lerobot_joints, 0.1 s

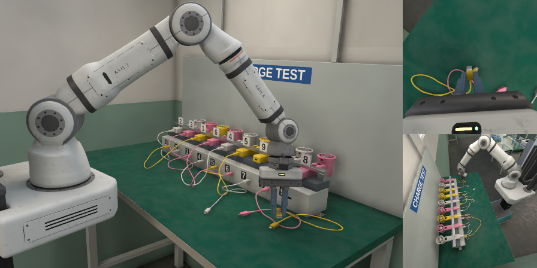R joints 40 49 93 -16 41 113, 480 -401 49, -14 -12 -98, -63 77 -1, 15. Torso joints 533. Base. Camera -308 -822 472, 72 66 -23, 68 -73 2
{"j1.pos": 39.7, "j2.pos": 49.1, "j3.pos": 93.0, "j4.pos": -16.1, "j5.pos": 40.6, "j6.pos": 113.4, "grip.pos": 13, "t1.pos": 533.4, "forward.pos": 0.0, "left.pos": 0.0, "turn_left.pos": 0.0}

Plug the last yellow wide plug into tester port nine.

{"j1.pos": 38.7, "j2.pos": 48.2, "j3.pos": 94.9, "j4.pos": -17.5, "j5.pos": 36.8, "j6.pos": 99.1, "grip.pos": 0, "t1.pos": 533.4, "forward.pos": 0.1, "left.pos": 0.0, "turn_left.pos": 0.0}
